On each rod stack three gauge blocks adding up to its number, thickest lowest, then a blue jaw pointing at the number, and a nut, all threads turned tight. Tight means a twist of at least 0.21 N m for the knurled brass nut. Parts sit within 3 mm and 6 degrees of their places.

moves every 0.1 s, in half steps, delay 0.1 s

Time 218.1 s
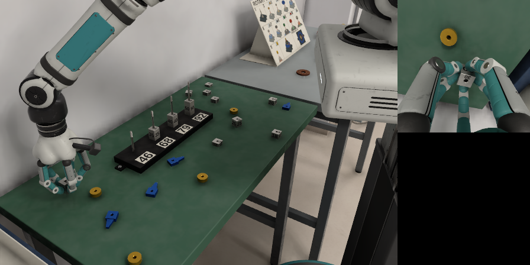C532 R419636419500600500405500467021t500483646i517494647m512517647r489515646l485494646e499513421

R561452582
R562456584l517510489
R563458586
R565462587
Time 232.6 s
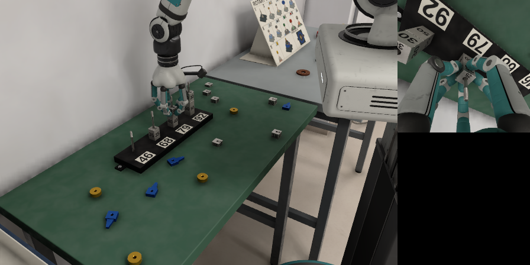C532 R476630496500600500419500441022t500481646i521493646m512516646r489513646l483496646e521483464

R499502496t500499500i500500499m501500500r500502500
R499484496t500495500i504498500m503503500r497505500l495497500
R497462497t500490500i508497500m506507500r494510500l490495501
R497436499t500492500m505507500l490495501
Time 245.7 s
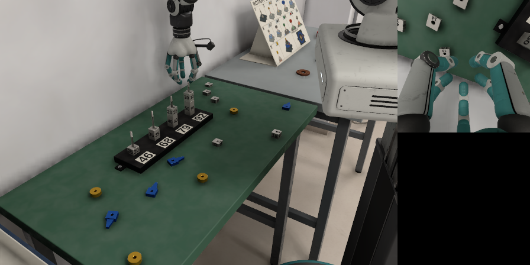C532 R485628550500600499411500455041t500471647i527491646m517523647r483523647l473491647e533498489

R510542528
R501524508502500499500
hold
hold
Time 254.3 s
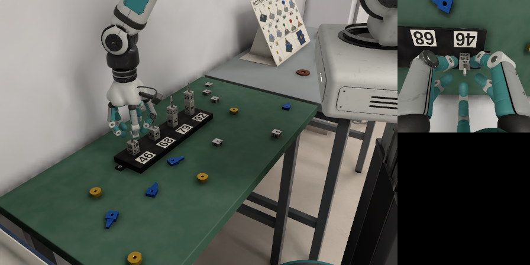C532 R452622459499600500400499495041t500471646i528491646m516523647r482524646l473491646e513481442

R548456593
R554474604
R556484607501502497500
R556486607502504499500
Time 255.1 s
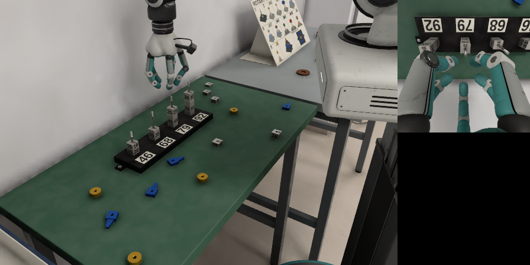C532 R475608502499600500400499498041t500472646i527491646m516523647r483523646l472491646e531470461

R557522605502502499500
R557530605502504499500
R554540602
R553550600502502499500
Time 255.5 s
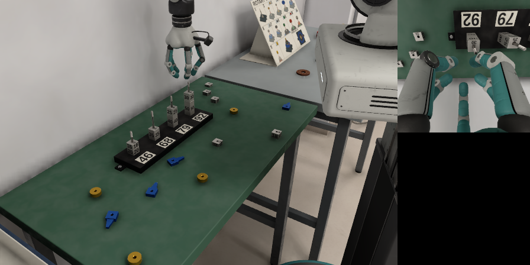C532 R488611525500600500400500501041t500472646i527491646m516523647r483523646l472491646e536475474

R549560595502502499500
R547568589
R545574584502502499500
R540572577
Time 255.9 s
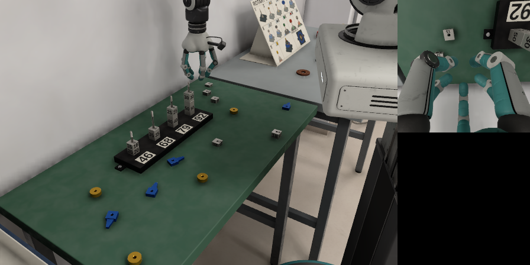C532 R499623547500600499400500502041t500472646i527491646m516523647r483523646l472491646e539487488

R527562552
R513546525
R503526508
hold
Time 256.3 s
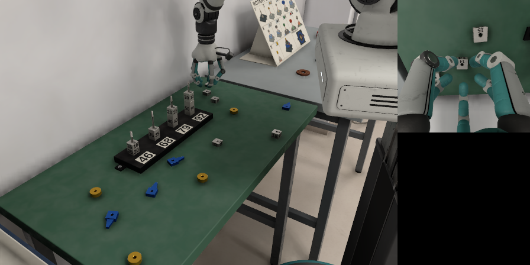C532 R505636559500600499400500502041t500472646i527491646m516523647r483523646l472491646e541500496

hold
hold
R497514497
R497526497
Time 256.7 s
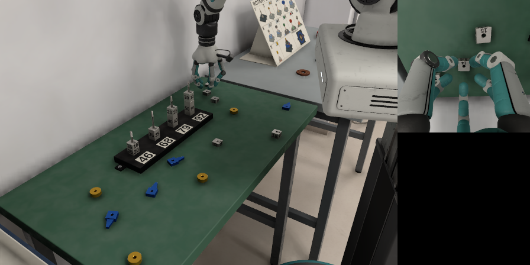C532 R506637560500600500400500502041t500472646i527491646m516523647r483523646l472491646e541501496

R497536499
R497536499
R497528499
R499520496
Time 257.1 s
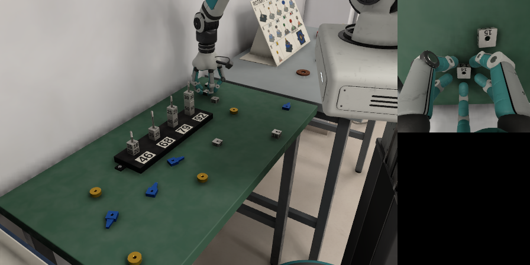C532 R506644560500600500400500502041t500472646i527491646m516523647r483523646l472491646e540506498

hold
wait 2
Rt500501500i499500500m500499500r501499500
Rt500504500i496501500m498496500r503497500l504501500
Rt500504500
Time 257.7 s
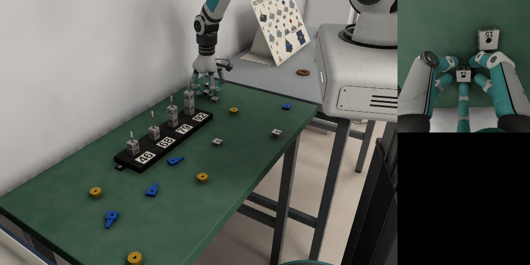C532 R506645560500600500400500502040t500472646i527491646m516523646r483523646l472491646e540508498

Rt500504500i496502500m497496500r503497500
Rt500504500i496502500m497496500r503496500l504501500
Rt500504500i496502500l504501500
Rt500504500i496501500m497496500r502496500l504501500
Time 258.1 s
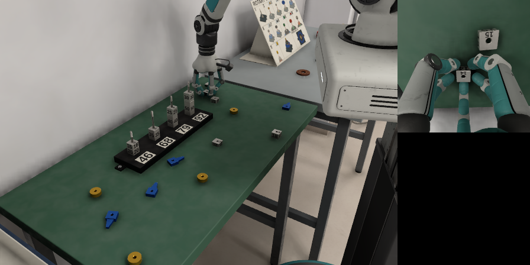C532 R506645560500600500400500502030t500477646i522493646m513518646r486519646l477492646e540508498

Rt500505500i495501500m497496500r503496500l504502500
Rt500505500i495501500m497496500r503496500l504502500
Rt500499500i499500500m498498500r500500499l504502500
Rt500502499i498501499m498498499r502498499l501500500
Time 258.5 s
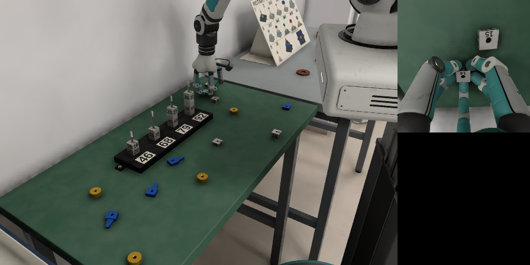C532 R506645560500600500400500502024t500481647i519493647m511515647r488517647l481494647e540508498

Rt500507496i490504494m494492494r506491494l508503495
Rt500513493i483506490m489486490r511484490l516505490
Rt500516492i479507487m487482487r514481487l520507487
R497500499t500514492
R499482496t500513493i485509491
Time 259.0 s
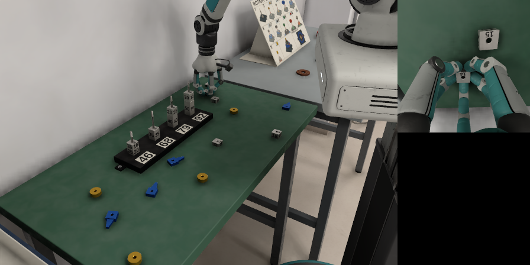C532 R506646560500600500400500502021t500483646i515493645m510514646r488517646l482494646e540508498

R495458493i488510492r513481487
R485434471i490512492m487483487
R475418447m486483487r512480487
R463412428
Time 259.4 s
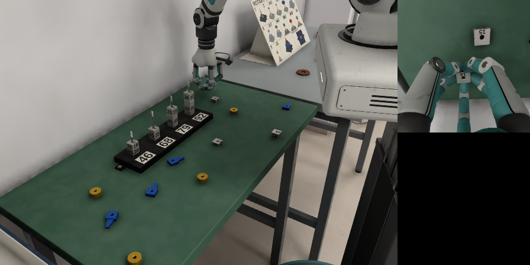C532 R505637557500600500400500502020t500484645i513492644m511514646r489517646l482495645e540500495

R457416416498498501500i490513492
R457420409
R457422409499498498500i491514493m486483487r512480487
R453432404499496498500
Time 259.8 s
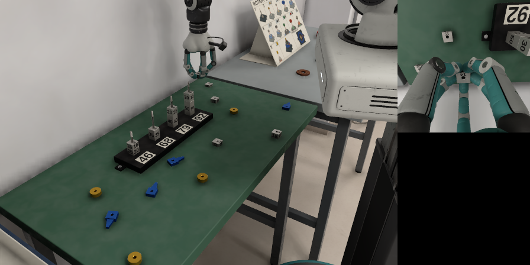C532 R497618540499600500400499502020t500484645i513492644m510514646r488517647l482495645e539481483

R450448397
R447472389497498499500i491515493
R444494386497496499500
R444508386
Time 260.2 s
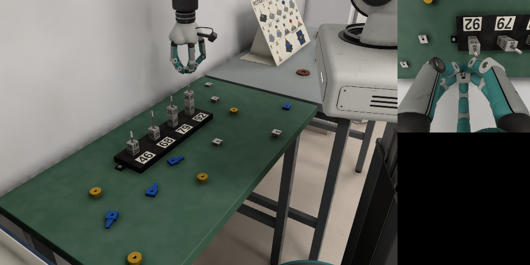C532 R488607518500600501400500500020t500484645i513493644m510515646r488517647l482494645e537470469

R449514395
R464522424t499511494i492515493m486482486r513479486l520506488
R480528456
R489520483
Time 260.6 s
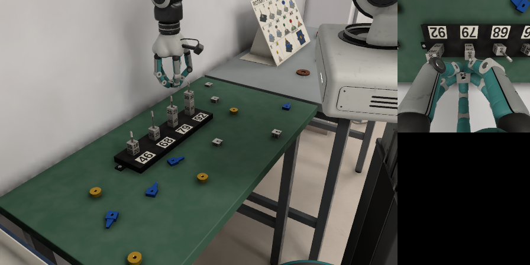C532 R478609497501600500400501498021t500484645i513493645m509515646r487517647l482494645e531469459

hold
R497502499
hold
R497504497500498500500
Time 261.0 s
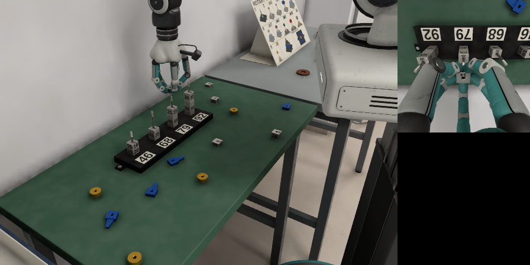C532 R477611495500600500400500498021t500484645i513494645m509515646r487517647l482494645e530470459

R499510496500496500500t499511494i493515493m487481485r513479485l519508488
R499518496500494500500t499511494
R499520496t499511494
R497516497502498499500t499511494
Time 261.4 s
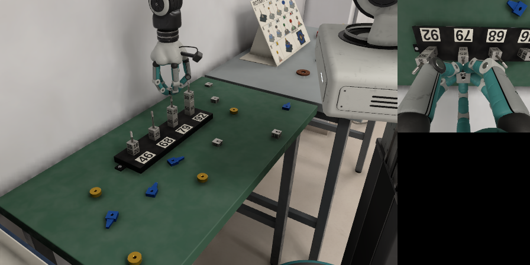C532 R477613494500600499400500495021t500484645i513494645m509515646r487517647l482494645e529471459

R497514499502498499500t498511494m487481486r514479485
R497512499t498511494
R497508499t498510495i493514494
Rt498510495
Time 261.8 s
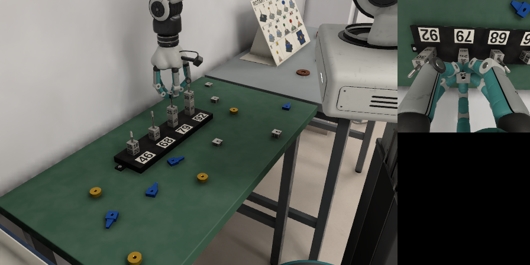C532 R477616494500600500400500494021t500484645i513494645m509515646r487517647l482494645e528472460

Rt498510495
Rt498510495
R497504499t498510494l520508487
R497516499t498510494
R497528499t498510494l520509487
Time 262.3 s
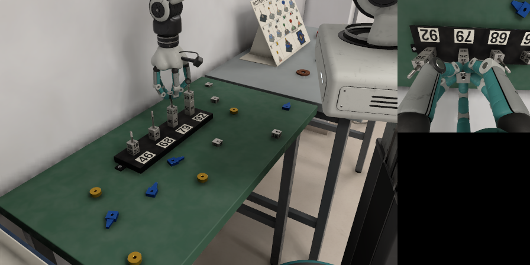C532 R477616494500600500400500494021t500484646i513494645m509515646r487517647l482494645e528473460

R497538497t498510495i494514494
R497538497t498510495
R497528499t498510495
R497516499t498510494m487481485r514478484
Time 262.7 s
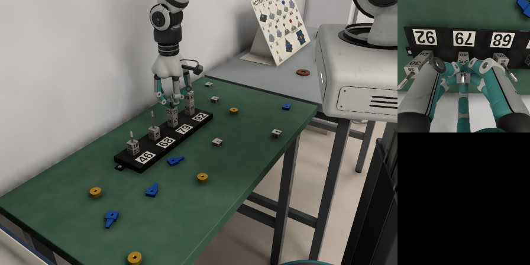C532 R477623494500600500400500494021t500484646i513494645m509515646r487517647l482494645e525477462

Rt498510494
Rt498510495m487481486
R497504497500500500500t498510495
Rt498510495
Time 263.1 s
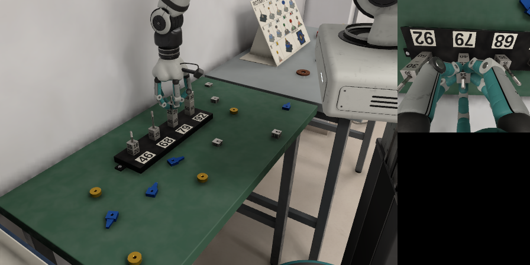C532 R477624494500600500400500494020t500484645i513493645m510515646r487517647l482494645e524478462

Rt498510494m486481485
Rt498508496i494507496m489485490r511483489l515507491
Rt499503499i498504499m496495497r504494497l505503497
R497504499t500499500i501500500m501500500r500501500l499500500
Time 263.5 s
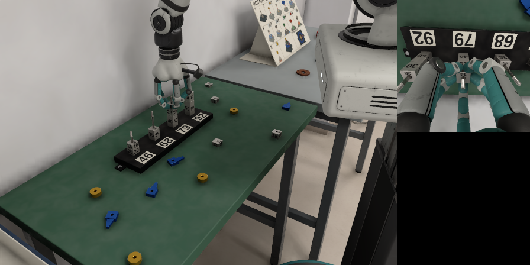C532 R477624494500600500400500494021t500483646i513493645m510515646r487516647l482494646e524478462

Rm500501500
R497506499500502500500t500499500i502501500m500501500r499500500
Rt500499500m500501500r500500499l500500499
R497500499t500497500i503500500m502502500r498502500l498499500
